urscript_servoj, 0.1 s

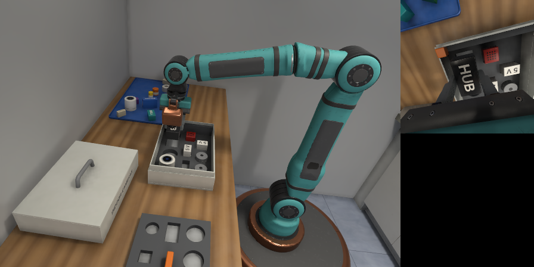R joints -7 -6 111 0 75 -96, 579 66 915, 0 0 -100, -97 -22 0, 49. Base. Camera 322 850 1442, 16 -82 -55, -96 -26 12
servoj([-0.1261, -0.1129, 1.9405, 0.0023, 1.3106, -1.6710])
rq_move(140)
set_base([0.000, 0.000, 0.0000])

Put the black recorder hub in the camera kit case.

servoj([-0.1297, -0.1025, 1.9893, -0.0063, 1.2510, -1.6736])
rq_move(154)
